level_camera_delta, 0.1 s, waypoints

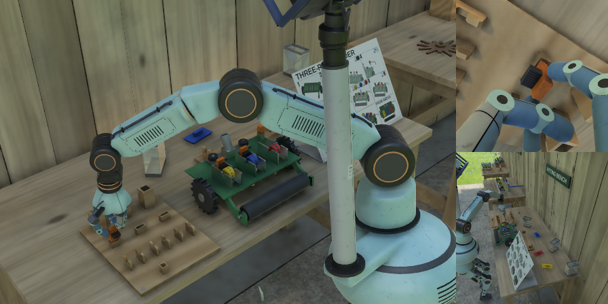R -330 996 1168, -6 100 6, -65 -8 76, 38, tips 0 28 103, 23 13 147, -23 13 148. Base. Camera 1054, -2 55 84, 100 4 0

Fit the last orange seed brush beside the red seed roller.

R500500500500501500489t500500500i493496499m507496499 B500500500
